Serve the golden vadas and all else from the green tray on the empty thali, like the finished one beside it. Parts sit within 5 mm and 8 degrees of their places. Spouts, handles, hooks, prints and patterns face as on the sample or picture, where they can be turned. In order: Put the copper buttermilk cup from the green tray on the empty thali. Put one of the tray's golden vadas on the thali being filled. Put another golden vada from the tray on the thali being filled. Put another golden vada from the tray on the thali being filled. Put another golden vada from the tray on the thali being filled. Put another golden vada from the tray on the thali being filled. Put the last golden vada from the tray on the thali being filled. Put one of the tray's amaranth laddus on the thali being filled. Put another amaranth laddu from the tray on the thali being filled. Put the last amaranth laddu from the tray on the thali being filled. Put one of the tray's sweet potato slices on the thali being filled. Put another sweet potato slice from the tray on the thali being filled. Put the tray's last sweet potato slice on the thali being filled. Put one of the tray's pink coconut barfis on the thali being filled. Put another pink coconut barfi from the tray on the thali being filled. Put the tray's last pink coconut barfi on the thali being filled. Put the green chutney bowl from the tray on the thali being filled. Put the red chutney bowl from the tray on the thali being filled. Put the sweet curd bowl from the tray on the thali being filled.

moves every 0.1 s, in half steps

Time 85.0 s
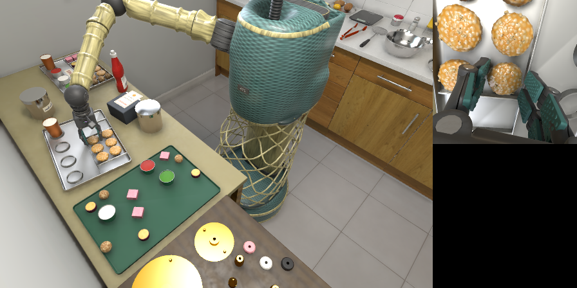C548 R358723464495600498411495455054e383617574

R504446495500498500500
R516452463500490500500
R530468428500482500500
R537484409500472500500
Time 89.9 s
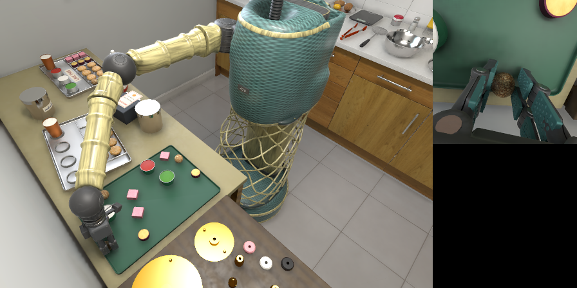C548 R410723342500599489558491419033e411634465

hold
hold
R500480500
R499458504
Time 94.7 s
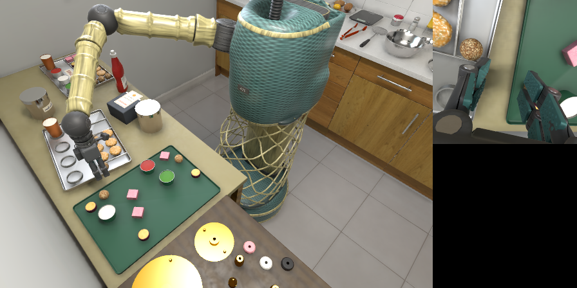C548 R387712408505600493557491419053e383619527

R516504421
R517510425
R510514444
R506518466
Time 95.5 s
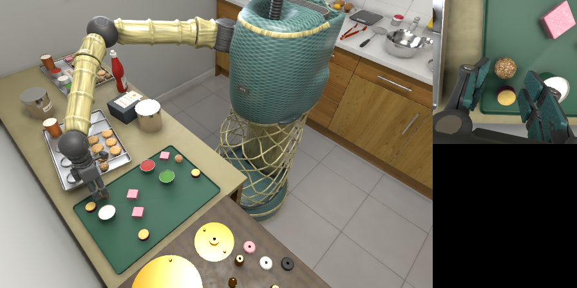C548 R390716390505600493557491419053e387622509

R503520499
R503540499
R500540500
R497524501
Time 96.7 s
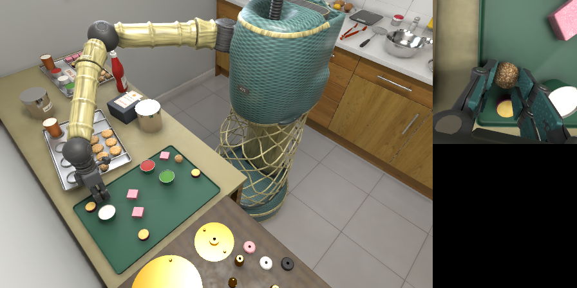C548 R390723390505600493557491419033e387626508

R500480500
R501460504
R507448528
R512450555
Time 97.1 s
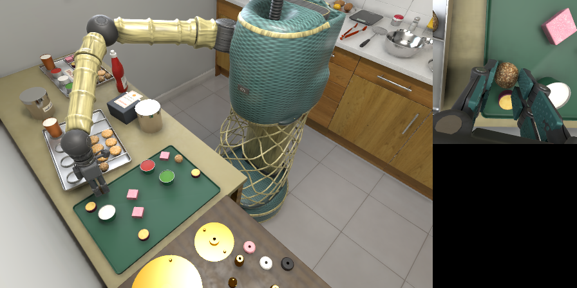C548 R390717393505600493557491419033e386622512

R511462574
R514480584
R515492586
R515498586
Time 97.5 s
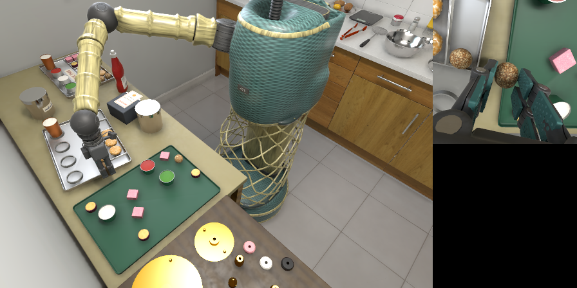C548 R394711412504600492557491419033e383617529

R517502587
R515506586
R514512586e494512581
R514520578
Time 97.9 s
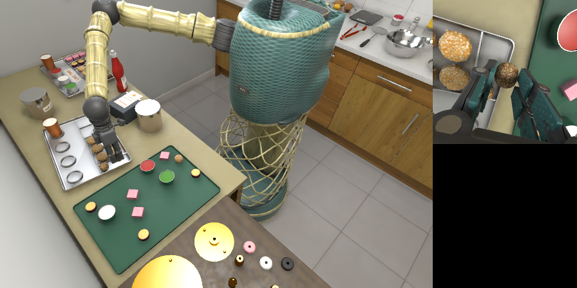C548 R397713431504600492557491419033e381617548

R509526552
R505526527
R503516510
hold
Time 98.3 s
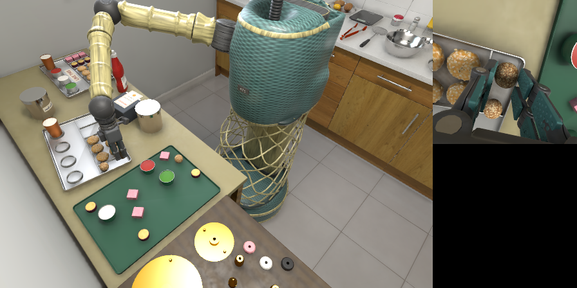C548 R398717437505600492557491419033e381619554

hold
hold
hold
hold
R503516499
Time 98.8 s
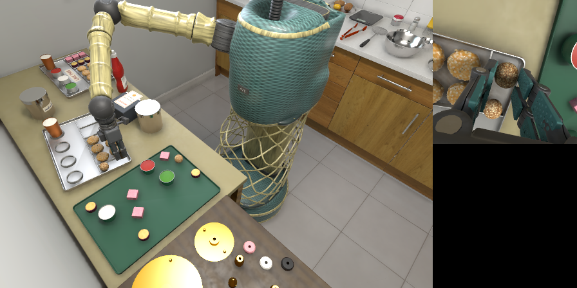C548 R398717437505600493557491419033e381619554

R503532499
R501532498
R498520499500500500507
R500508500
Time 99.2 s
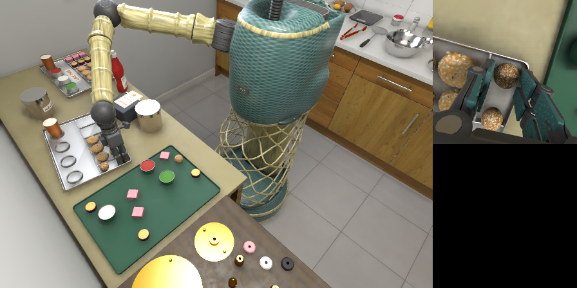C548 R398724437505600493557491419040e380622552

hold
hold
hold
hold
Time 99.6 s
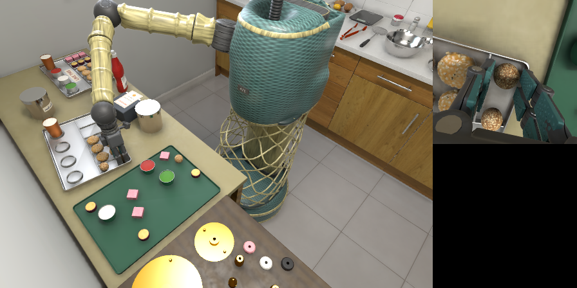C548 R398724437505600493557491419040e380622552

R502490501
R502480501
R500468500
R506460500
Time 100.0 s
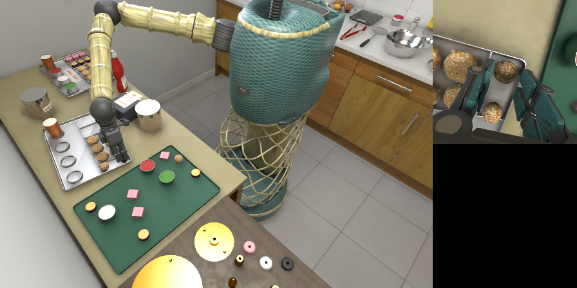C548 R398720437505600493557491419040e381620553

R536460500500502500500
R568468499500504500513
R585480499500506500500
R591490501500508500500
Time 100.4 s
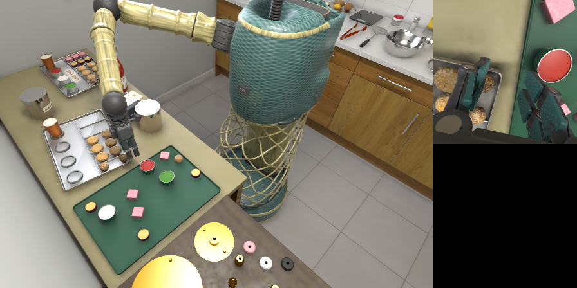C548 R413713437504600492554491417053e382616552

R590496503500510500500e502490477
R593498502501510498500e500496470
R593498502501508498500
R594500500500508500500
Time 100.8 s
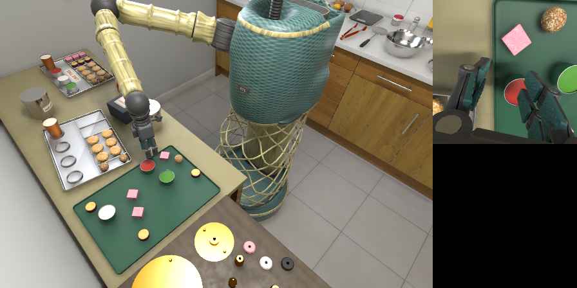C548 R433712438504600492548491413053e382613546

R593504502500508500500
R591504501501508498500
R587508502501510498500
R578512501501508498500
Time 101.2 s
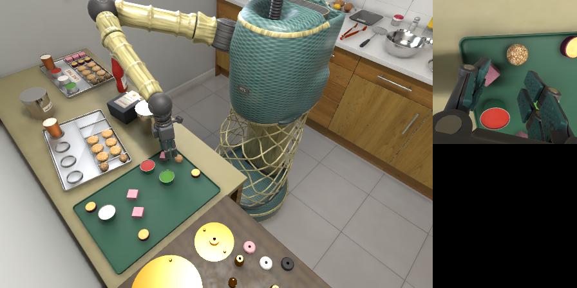C548 R452714438503600492542491410053e384611534

R559516500501506498500e505508457
R536518500500504500500e502512471
R515512501
hold
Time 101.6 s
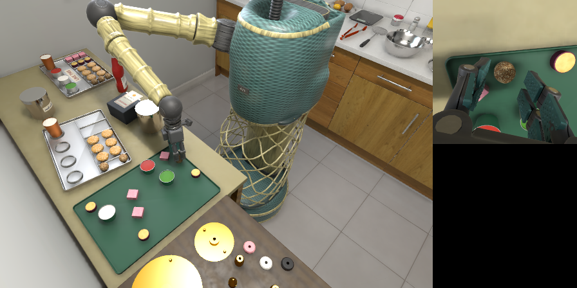C548 R459717438503600492540491409053e385612527

hold
R503518499
R504536499
R503534499
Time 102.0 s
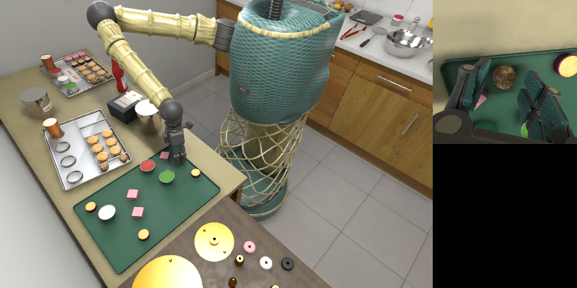C548 R460722438503600492540491409053e384614525

R500520500
R502508501
R501502503500502500500
R500500500
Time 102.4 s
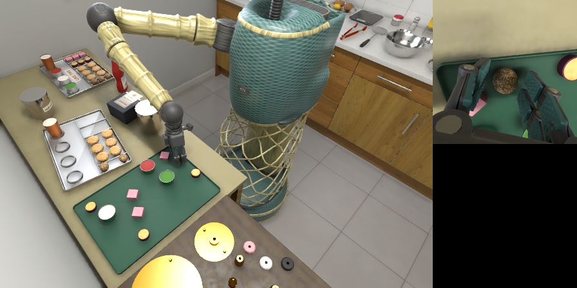C548 R460723438503600492539491408053e384615524

R501500498500500500479
hold
hold
hold
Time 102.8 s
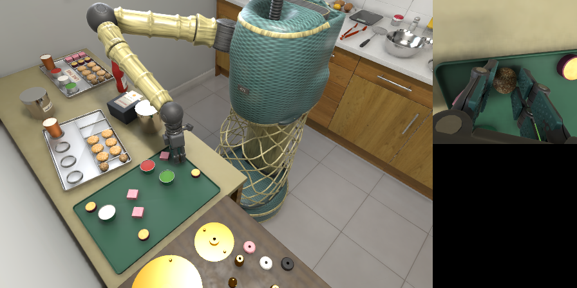C548 R460724438503600492539491408032e384615524

hold
hold
R500480500
R498456499
R489428500500498500500e500468534
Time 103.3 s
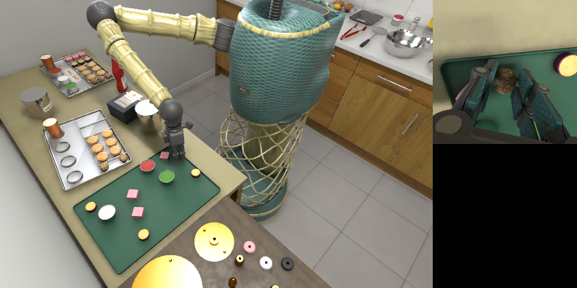C548 R459719438503600492539491408032e385612526

R475412497500496500500
R451416495500496500500
R430430494500494500500
R414452492500492500500
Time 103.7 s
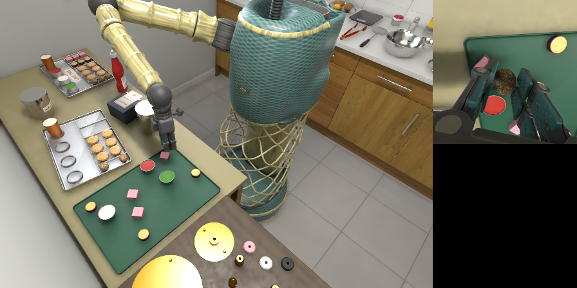C548 R449701437504600492543491410032e385605538

R402472490500494500500
R395488490500494500500
R395496490500494500500e494520540
R395498491502494501500e493520536
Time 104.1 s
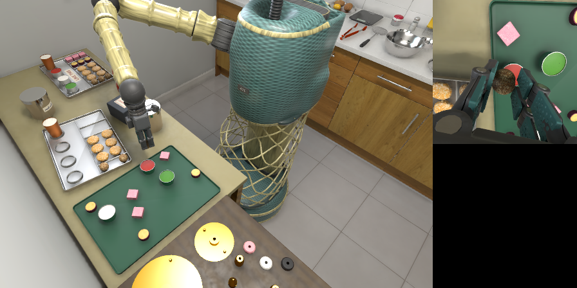C548 R427697435505600492547490412032e383608549

R395500491501494503500e495518526
R397500490499492502500
R399506491499492502500
R407528492499494502500
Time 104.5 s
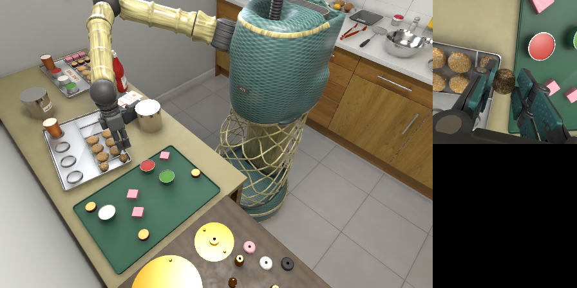C548 R403698433505600492552491415032e382612554

R422554491499494502500
R450570492499494502500
R476574496499494502500
R492562497499496502500
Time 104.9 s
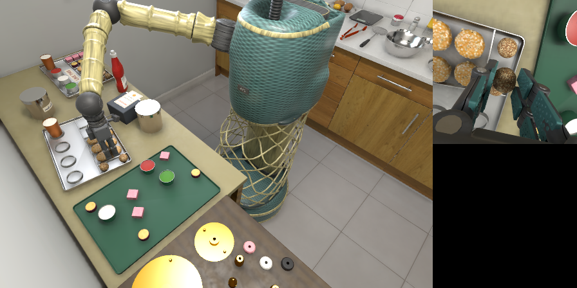C548 R391711432506600492556490418032e381618551

R501542498499496502500
R503522499
hold
hold
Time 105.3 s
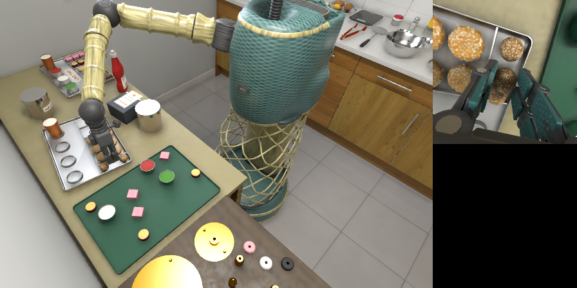C548 R391717432505600492558491419032e381620550

hold
hold
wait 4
R502516501
R502532501
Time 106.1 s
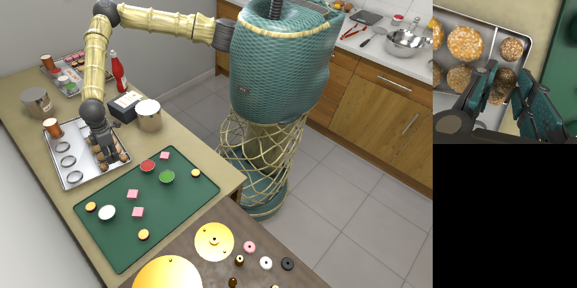C548 R391719432505600492558491419032e381621550

R502530501
R500520500500500500508
hold
hold
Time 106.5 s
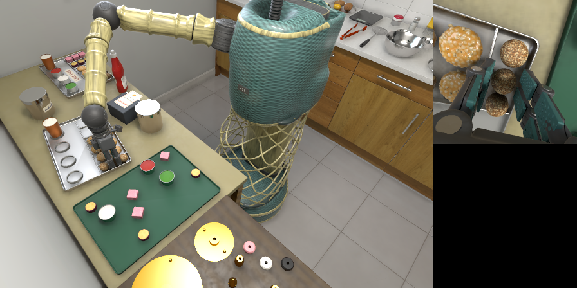C548 R391724432505600492558490419040e380623549

hold
hold
hold
R503490499
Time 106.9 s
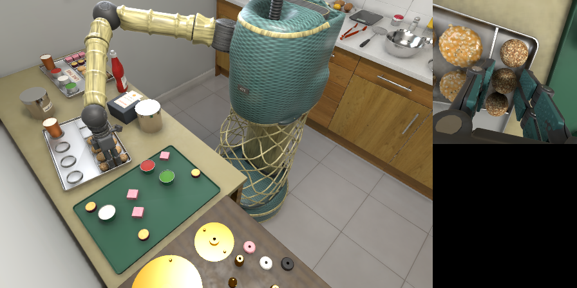C548 R391723432505600492558490419040e380623549

R503480499
R500468500
R500460494e502490501
R495460462502500501500e503488469
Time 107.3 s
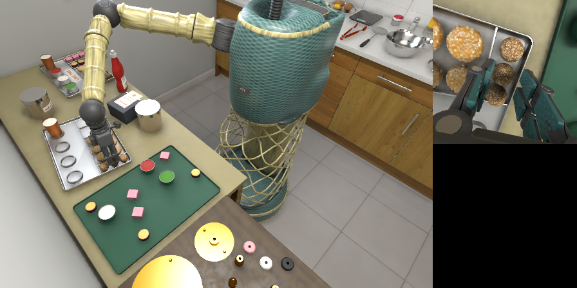C548 R391717431505600492558490419040e381621550

R489468426504500501515e505488427
R485480405503500503500
R484492403503500503500
R482496404503500503500
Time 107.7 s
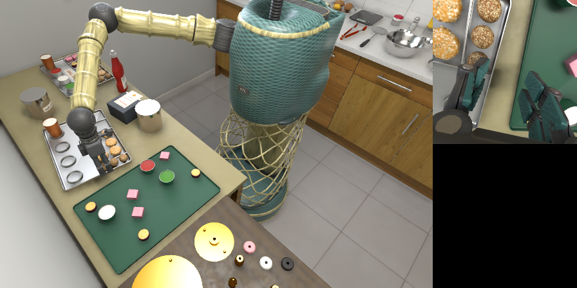C548 R388712413504600495558493419055e382619531

R482498402503500503500
R482502398503500503500
R486504399503500503500
R485506407502500505500
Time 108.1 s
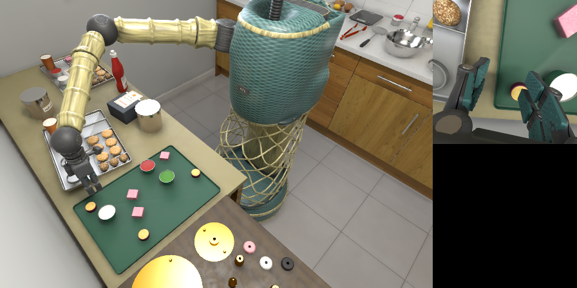C548 R384712394503600498558496418055e388621508

R486510421502500505500
R491514443502500505500
R493516466
R495512485
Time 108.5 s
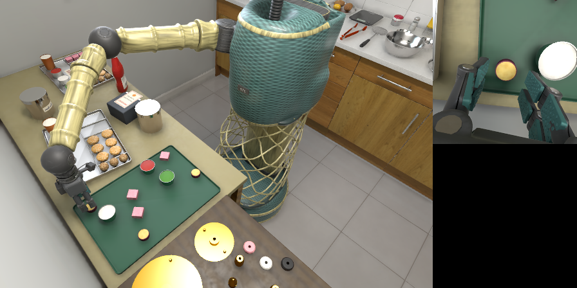C548 R382715378500600500558500418055e393625493

hold
hold
hold
R500524500
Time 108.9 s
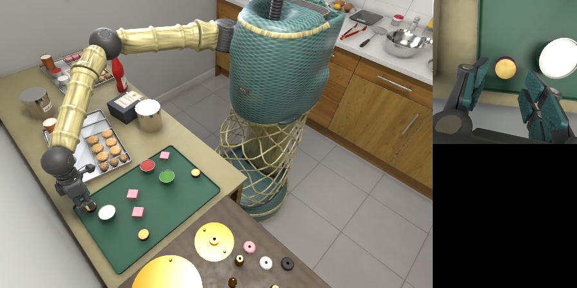C548 R381716377500600500558500419055e393625493

R500548500
R499546502
R499524502
R500508500
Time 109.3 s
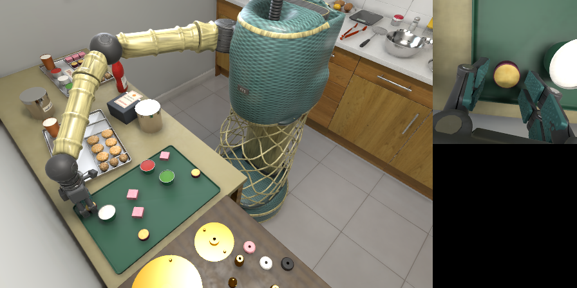C548 R381724377500600500558500418055e393630492

hold
hold
R503500499500500500480
hold
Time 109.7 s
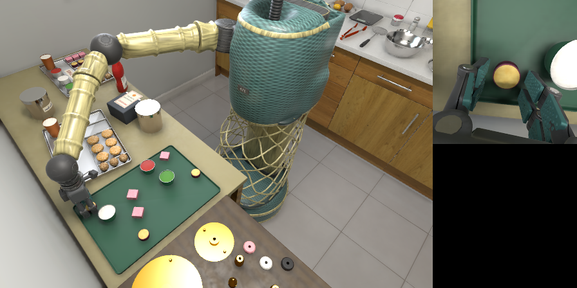C548 R381725377500600500558500418049e393630492

hold
hold
hold
hold
Re504486495
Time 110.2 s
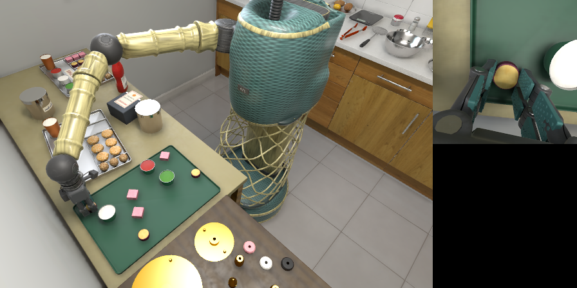C548 R381725377500600500558500418035e393630492

Re512462483
Re519448477
R503498499e525442473
Re527444472
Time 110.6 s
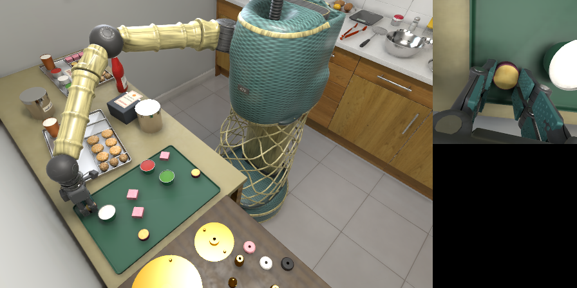C548 R381725377500600500558500418035e397620487

R500498500e530446470
Re530452470
Re534454465
R503500499e538456465
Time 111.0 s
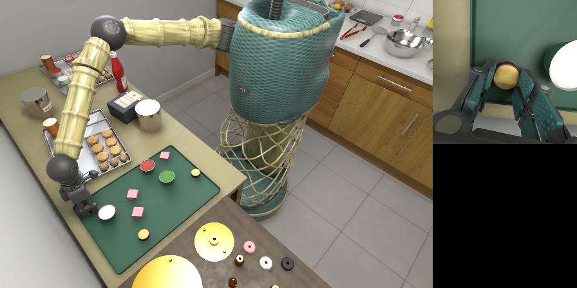C548 R381725377500600500558500418035e404609481

Re539460463
R503498499e541462464
Re541466464
Re539470468
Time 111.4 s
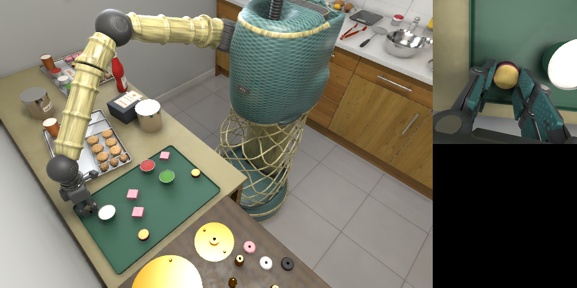C548 R381725377500600500558500418035e413600473

hold
hold
hold
hold
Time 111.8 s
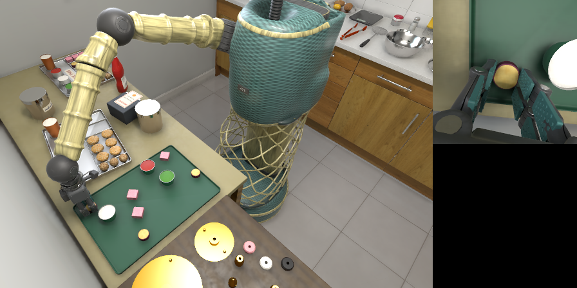C548 R381725377500600500558500418035e415599471

hold
R500480500
R498458506e483486528
R495440532e465472562
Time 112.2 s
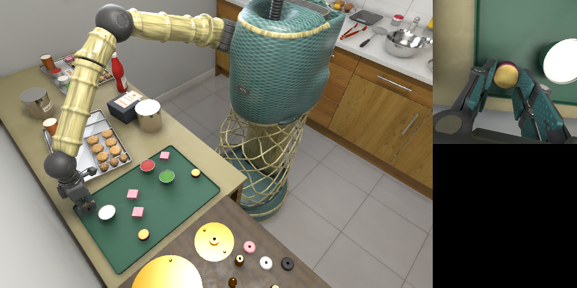C548 R381719378500600500558500418035e414597473

R490436562e465452579
R484448586e472442583
R483468598e476448585
R483486606e476456585
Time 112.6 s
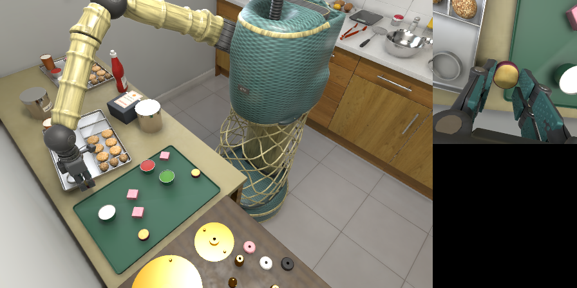C548 R378709398499600499558500418035e407585491

R480496608e478464584
R480500608e481468582
R481500610e482472585
R481498610e484474586
